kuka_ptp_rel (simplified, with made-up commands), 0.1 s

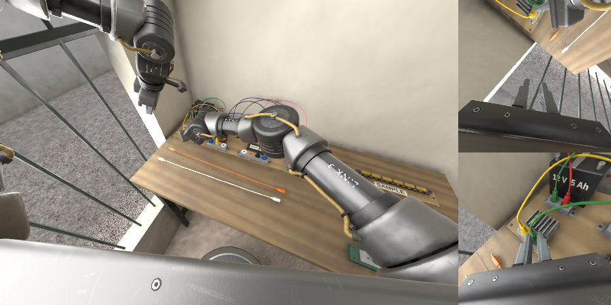R joints 83 -23 -112 49 -33 -25 -53, 652 241 55, 64 40 -65, 53 -85 0, 11. L joints 131 17 -136 103 -77 12 -103, 566 325 254, 21 48 -85, -96 -4 -26, 21. Torso joints 738. Base. Camera 123 5 578, 63 5 -78, 8 -100 0

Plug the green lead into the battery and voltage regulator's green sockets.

R: PTP_REL {A1 -0.32, A2 0.31, A3 0.37, A4 0.33, A5 0.12, A6 -0.49, A7 -0.50}
R: GRIP(0.3)
L: PTP_REL {A1 0.07, A2 0.02, A3 0.04, A4 0.15, A5 -0.03, A6 -0.01, A7 0.11}
